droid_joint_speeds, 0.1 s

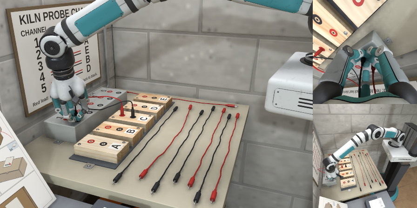R joints -27 67 52 -15 64 29, 712 272 77, 7 -22 -97, 99 10 5, 5, tips 0 -10 143, 8 -4 141, 6 6 143, -4 12 144, -11 -7 145. Torso joints 767. Base. Camera 34 858 468, 50 -78 -38, -84 -54 0

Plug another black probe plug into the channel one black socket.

[0.00, -0.06, 0.03, 0.00, 0.02, -0.01, 0.82, 0.000, -0.067, 0.017, 0.073, -0.023, 0.020, 0.052, 0.070, 0.018, -0.042, 0.060, 0.019, -0.083, -0.033, 0.017, 0.001, 0.000, 0.000, 0.00]
